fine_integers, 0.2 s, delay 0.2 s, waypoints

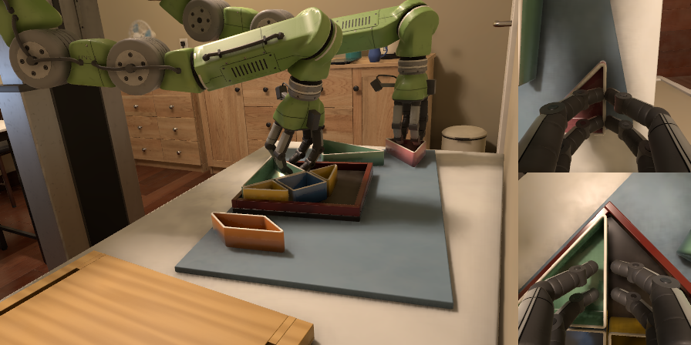R 498 41 53, -28 10 -95, 53 84 -7, 13, tips 18 -14 146, 18 15 146, -18 15 146, -18 -15 146. L 674 297 46, -1 0 -100, 8 100 0, 0, tips 19 6 146, 18 -7 146, -18 -6 146, -18 6 146. Base. Camera 858 -658 318, -50 80 -33, 86 50 -9
49754,4080,5303,-8043,-27233,-173,1346,1845,-1447,14621,1842,1498,14622,-1842,1499,14612,-1842,-1477,14633,67366,29658,4593,-1277,-31328,-31,0,1885,560,14588,1842,-712,14625,-1842,-643,14606,-1842,620,14578,0,0,0

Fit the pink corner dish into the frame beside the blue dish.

49809,3688,8395,-8045,-27236,-179,1678,1846,-1655,14628,1842,1665,14640,-1842,1664,14613,-1842,-1611,14667,67372,29248,9269,-1427,-31402,65,66,1874,-2740,12188,1842,3791,10843,-1842,3731,10854,-1842,-3629,10951,36,-1,0
